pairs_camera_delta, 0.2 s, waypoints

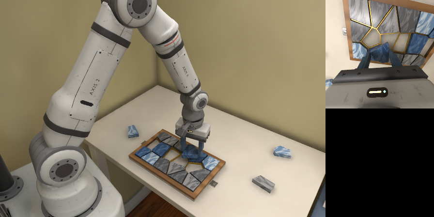R 106 150 944, 3 82 57, -90 -23 37, 53. Camera 729, -3 -82 -57

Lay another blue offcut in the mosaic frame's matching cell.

position x=-27 y=+9 z=-4 rotation rx=+0.2 ry=+13.7 rz=+10.1 grip=-10
